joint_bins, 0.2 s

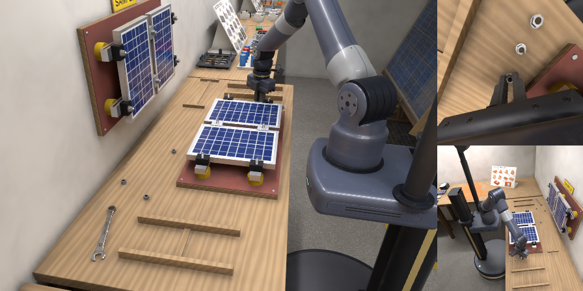R joints 54 55 76 1 49 -109, 362 -417 15, 1 0 -100, -81 59 -1, 12. Torso joints 533. Base. Camera 258 873 604, 17 -84 -52, -98 -21 1

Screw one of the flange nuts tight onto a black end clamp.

128 127 128 128 129 128 1 128 128 128 128
